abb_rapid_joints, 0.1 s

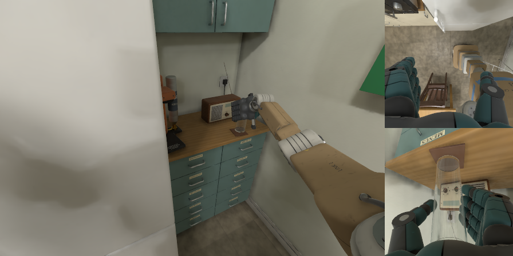R joints 48 49 38 -142 44 88, 776 -703 145, 74 -31 -60, 38 92 0, 61, tips 0 -46 180, 43 41 183, 14 41 183, -14 41 183, -43 41 183. L joints 26 146 115 -30 93 -68, 280 337 459, 0 0 -100, 0 -100 0, 156, tips 0 97 180, 43 -93 183, 14 -93 183, -14 -93 183, -43 -93 183. Torso joints 565. Camera 102 -41 577, 77 -37 -52, -43 -90 0
T_ROB_R: MoveAbsJ [48.4,49.3,37.9,-142.2,44.0,88.4], vmax, fine, tool0;
T_ROB_R: g_MoveTo 61.1;
T_ROB_R: Set_thumb [0.0,-45.6,179.6];
T_ROB_R: Set_index [42.7,41.2,183.4];
T_ROB_R: Set_middle [14.2,41.3,183.4];
T_ROB_R: Set_ring [-14.2,41.2,183.4];
T_ROB_R: Set_little [-42.7,41.2,183.4];
T_ROB_L: MoveAbsJ [26.3,145.5,115.3,-29.6,92.6,-68.5], vmax, fine, tool0;
T_ROB_L: g_MoveTo 156.4;
T_ROB_L: Set_thumb [0.0,96.6,180.2];
T_ROB_L: Set_index [42.7,-93.4,183.4];
T_ROB_L: Set_middle [14.2,-93.4,183.4];
T_ROB_L: Set_ring [-14.2,-93.4,183.4];
T_ROB_L: Set_little [-42.7,-93.4,183.4];
Set_torso [565.1];

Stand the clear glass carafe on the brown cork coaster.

T_ROB_R: MoveAbsJ [48.7,48.3,36.2,-142.7,42.3,87.9], vmax, fine, tool0;
T_ROB_R: g_MoveTo 46.1;
T_ROB_R: Set_thumb [0.0,-18.8,173.4];
T_ROB_R: Set_index [42.7,27.4,180.5];
T_ROB_R: Set_middle [14.2,27.5,180.5];
T_ROB_R: Set_ring [-14.2,28.4,180.5];
T_ROB_R: Set_little [-42.7,28.4,180.5];
